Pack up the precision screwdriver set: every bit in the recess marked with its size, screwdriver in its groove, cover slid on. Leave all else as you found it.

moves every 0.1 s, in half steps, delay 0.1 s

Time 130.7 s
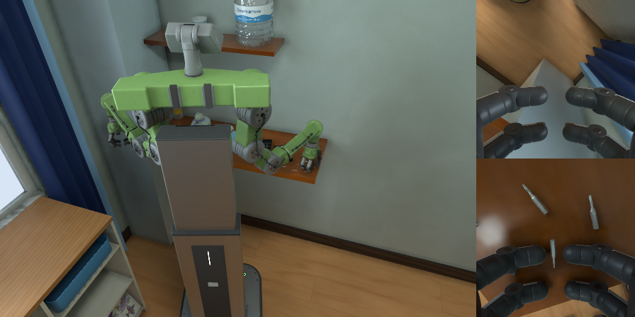C538 R582796602501600500568499574014t518485630i518514631m482515631r482485631e522745555 L339758621500600501405500470014t518515631i518486630m482486630r482515630e387724568

R501502497i500501500
Rt500504500i500497500m500497500r500503500
Rt500506500i500495500m500495500r500505500
hold
Rt500503500i500495500m500495500r500505500
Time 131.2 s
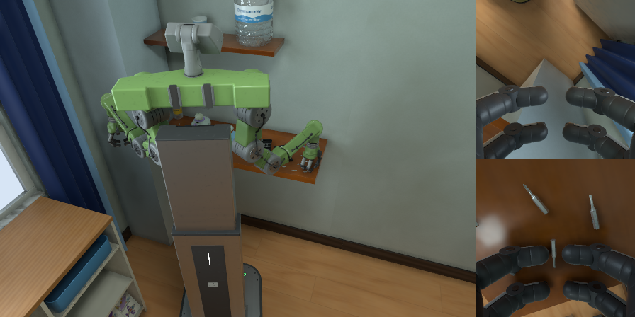C538 R582796602501600500568499574010t518487630i518513630m482514631r482487630e522745554 L339758621500600501405500470014t518515631i518486630m482486630r482515630e387724568

Rt500503500i500495500m500495500r500505500
Ri500495500m500495500r500505500
Rt500503500m500496500r500504500
Rt500499500i500499499m500499499r500501499
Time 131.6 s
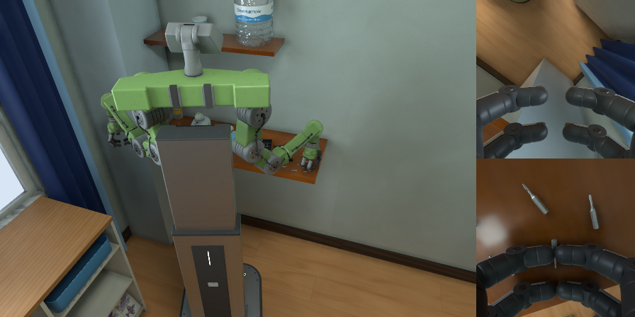C538 R582796602501600500568499574000t518492630i518507630m482507631r482493630e522745554 L339758621500600501405500470014t518515631i518486630m482486630r482515630e387724568

Rt500501498i500496497m500496497r500504497
Rt500502498i500495497
Rt500503498m500495497r500505497
Rt500504498i500494497m500494497r500506497
